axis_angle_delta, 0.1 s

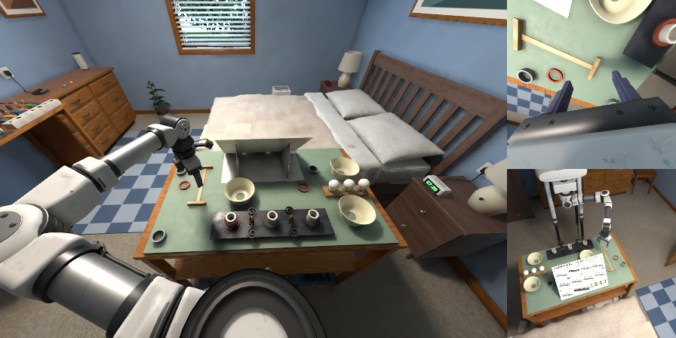R 693 227 169, 0 -1 -100, -76 -64 1, 73. Base. Head 0 45. Camera 251 0 658, 71 0 -71, 0 -100 0

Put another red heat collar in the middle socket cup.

position: 4.3 5.0 -1.4; rotation: 0.91 -0.42 0.02 0.4
base: 0.0 0.0 0.0
